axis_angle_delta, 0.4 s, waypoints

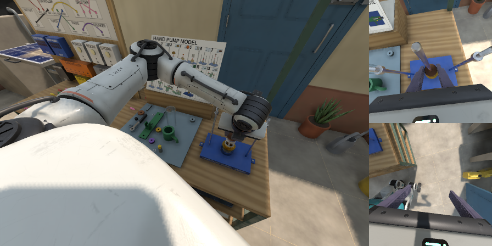R 337 -381 367, 0 0 -100, 0 -100 0, 128. L 511 154 133, 46 19 -87, 38 -92 0, 41. Base. Head 45 46. Camera 127 57 550, 50 49 -71, 70 -71 0

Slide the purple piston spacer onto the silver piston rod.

right position: 0.0 0.0 0.0
left position: -0.1 -0.1 0.0; rotation: -0.30 0.92 -0.26 0.1; gripper: 5.3
base: 0.0 0.0 0.0
